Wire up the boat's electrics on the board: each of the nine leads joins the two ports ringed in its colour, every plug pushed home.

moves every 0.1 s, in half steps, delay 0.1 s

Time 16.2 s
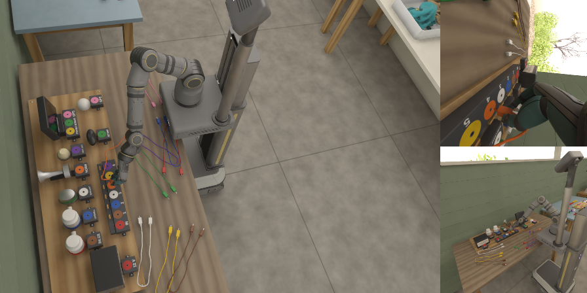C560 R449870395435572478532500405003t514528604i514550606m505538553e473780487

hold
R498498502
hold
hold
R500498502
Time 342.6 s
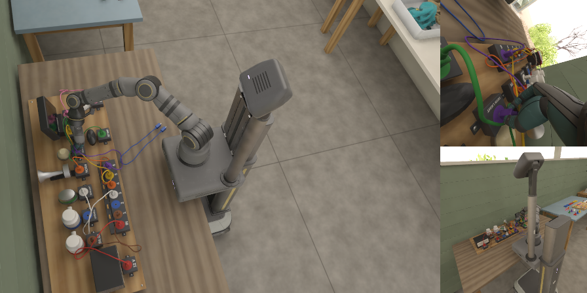C560 R405873434473595487540499408003t511529604i514550606m506538553e476800463

hold
R502502502503500495500
hold
hold
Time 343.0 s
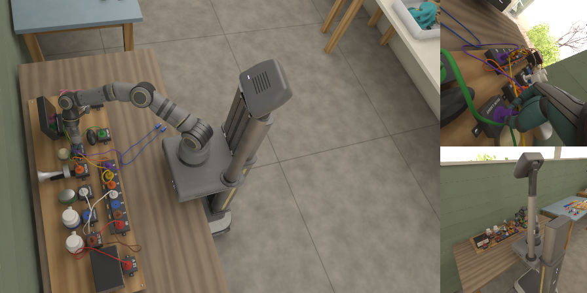C560 R405873434481598491540499408003t510529604i514550606m506538553e474802461

R501508504498500498500t505519493i503479491
R501512504495500497500t506527487i505471485
R501516506491500496500t507528486i506470483
R501518506489500493500t507529486i506470484
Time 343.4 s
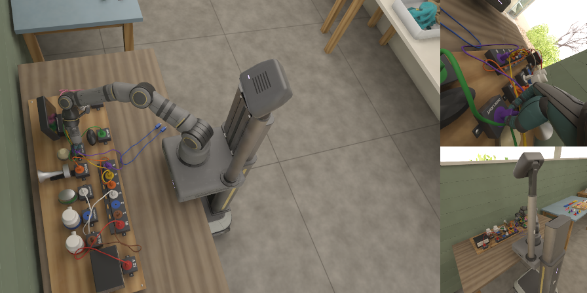C560 R405873434482598489540498408003t509529604i513550605m506538552e474803461

R503520507497500497500
R503516503
R502516502498500498500
R499518504493500494500
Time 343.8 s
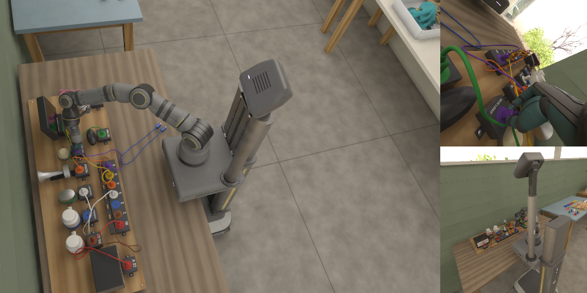C560 R405875434483597485540493409002t507530603i513550605m506538552e474805462

R498518502497498495500
R498518500506498501500
R502518498512500503500
R506518501510500502500
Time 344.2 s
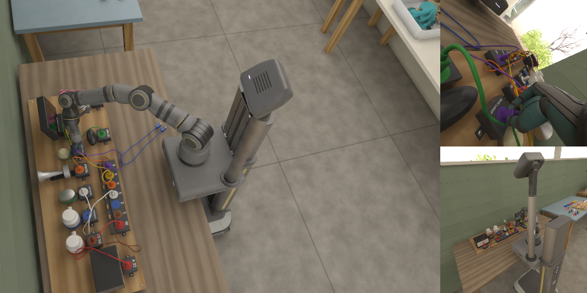C560 R405875434484597484540491409001t507530603i514550605m506538552e473807461

R504512501
R500504500
hold
R500504500
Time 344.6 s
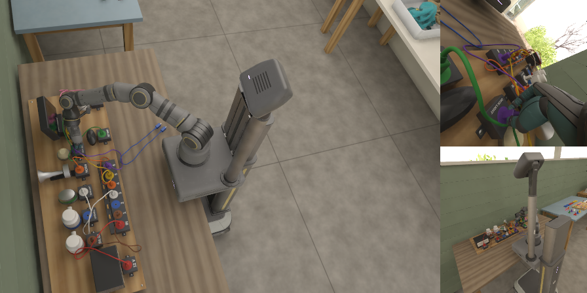C560 R405875435482598487540495409001t506530603i514550605m506538553e474804461

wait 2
R500500500t509525489i505473486m500500501
R498496500t508512496i502486494m500499504
R500488500t507495501i500503499m500499507
R503476503502500498500t506490501i499509500m500499507
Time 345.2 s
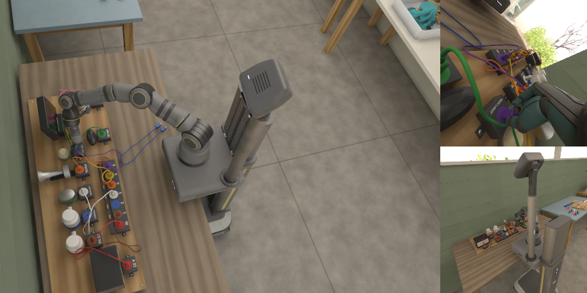C560 R405875434483598487540495409002t507529603i513550605m506537555e474804461

R511440507503498495500t506489501i499510500m500500506
R522410511507494487500t503490501i499509500m499500506
R545404519511488480500t501496500i500503500
R570420526517484471500m500500502
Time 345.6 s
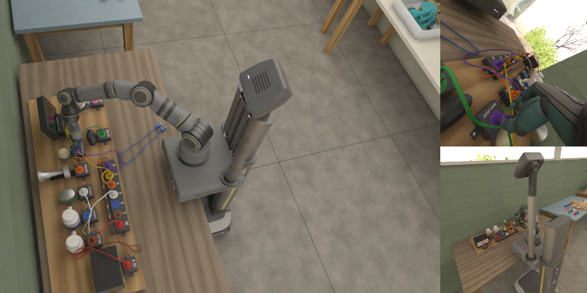C560 R407865436486598489542496409016t513520604i513560605m505537562e475799461

R591450531520484468500t499501500i500498500m500500499
R605478534520484466500
R611500536520484466500
R613514534520482466500
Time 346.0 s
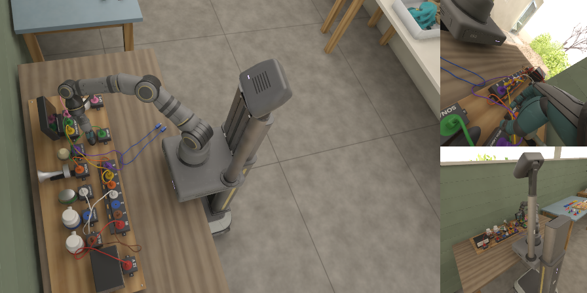C560 R425855442507600502551498414017t513519604i513559605m505536563e482786461

R614520532522482466500
R616522533524482467500
R616522533526482469500
R616524533526482469500
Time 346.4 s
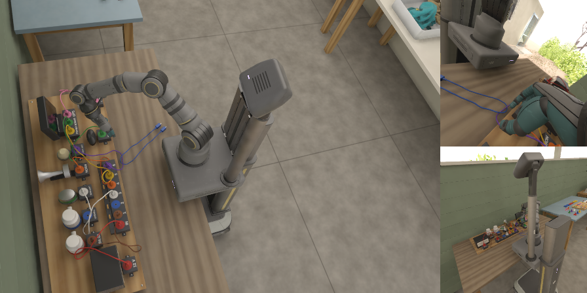C560 R444857448524596516559498419016t513519605i513559605m505536562e486781460

R614526532526482469500
R614528532526482469500
R611534534527482471500
R607544533529482472500
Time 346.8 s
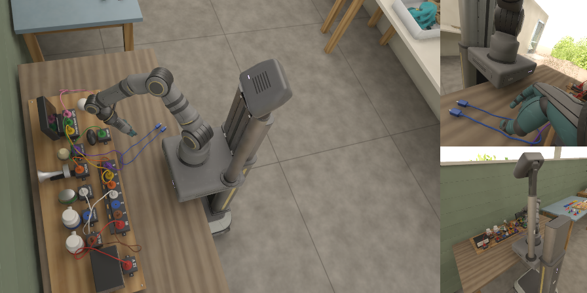C560 R466861455539586534567499426016t513519605i513559605m505536562e490776459

R591558531527482473500
R571568531524484477500
R546566525516490485500
R527556518510494494500
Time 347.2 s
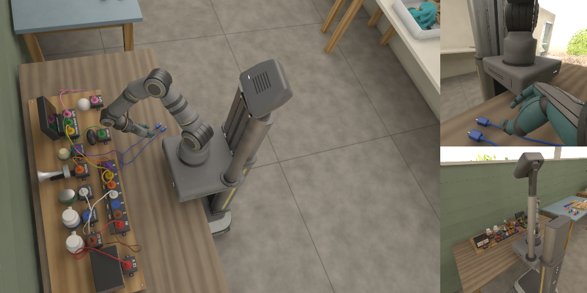C560 R484871461547571552575499434016t513519605i513559605m505536562e487778458

R512534511
hold
hold
hold
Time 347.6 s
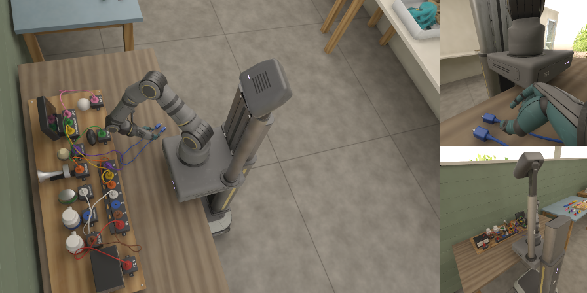C560 R487878464548567557577500436016t513519605i513559605m505536562e484783459

R500500500t500502500i500499500
R502502502t501508499i501493499m500500499
R505504505t500502500i500499500m500501500
R507506506500498502500t501509498i501491498m500500499
R509506506t499498500i499502500m500500501
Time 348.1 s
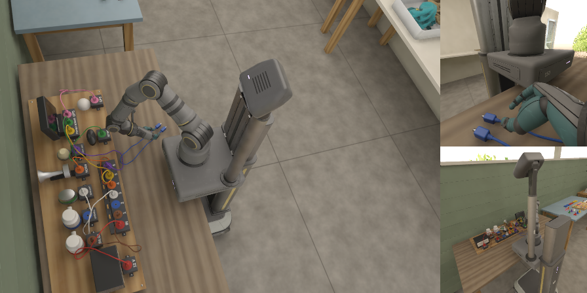C560 R488879465547568556577500436011t513523604i513556605m505537562e484783460

R508506508
R508506508500498500500t499495501i499505501
R508508508
R509506506
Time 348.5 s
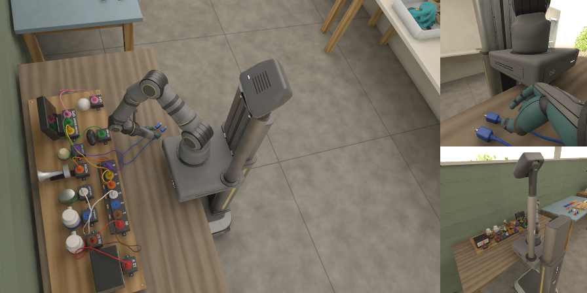C560 R489880466546568557577501437013t512522604i513557605m505537563e484782460

R509506506500498500500
R506506508
R506508508500498502500
R506508508
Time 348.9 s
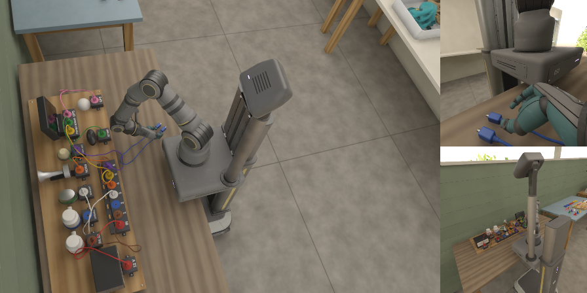C560 R491881467545568558578501438014t512521604i513558605m505537563e484783461

R507508506
R507508506502498500500
R506508508
R506508508
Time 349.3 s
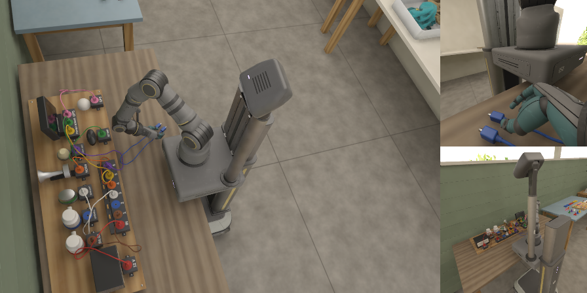C560 R492883469544568558579502438014t512521604i513558605m505537563e484783461

R506508508
R507508506500498502500
R507508506
R506508508
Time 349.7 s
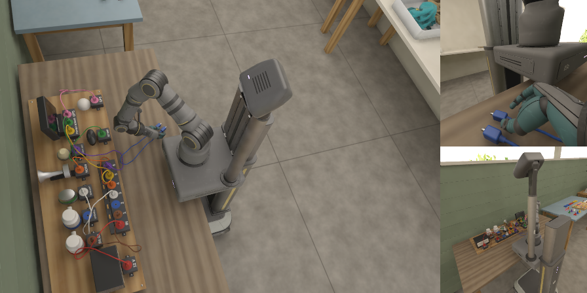C560 R494885470543568559579502439014t512521604i513558605m505537563e484784462

R506508508
R505508507
R505508505
R503506505
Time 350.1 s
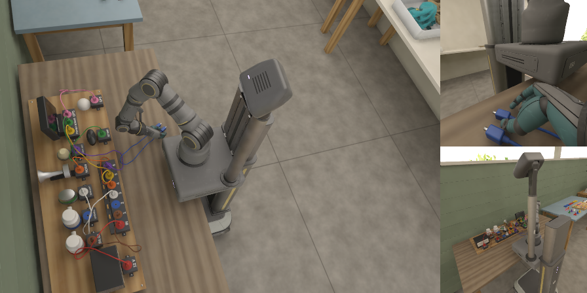C560 R495887472543569559579502439014t512521604i513558605m505537563e484785463

hold
hold
hold
hold
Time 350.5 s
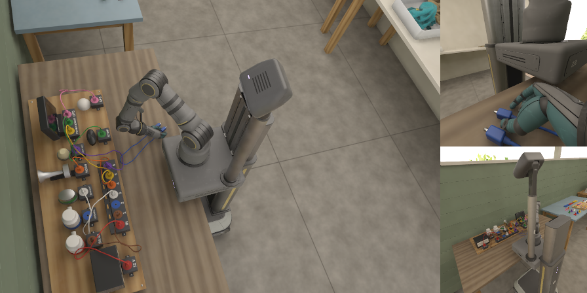C560 R495887472543569559579502439014t512521604i513558605m505537563e484785463

Rt500506500i500496500
hold
Ri500496500
Rt500505500i500495500
Rt500505500
